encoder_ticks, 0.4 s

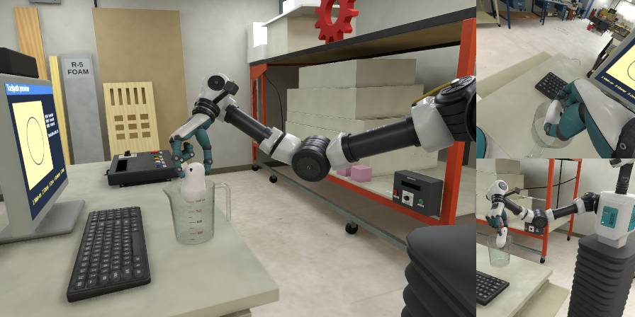R joints 58 33 64 -118 104 151, 560 -281 177, -14 26 -96, 82 57 3, 31, tips 15 15 124, 15 77 125, 6 44 63, -10 43 56, -22 41 52. Torso joints 384. Camera 433 403 360, 3 -97 -22, -100 -3 -4
2706,2426,2780,705,3229,3770,31,15,15,124,15,77,125,6,44,63,-10,43,56,-22,41,52,384

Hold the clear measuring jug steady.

2632,2417,2774,699,3179,3736,16,16,24,123,16,70,124,6,44,63,-10,43,56,-21,40,52,384
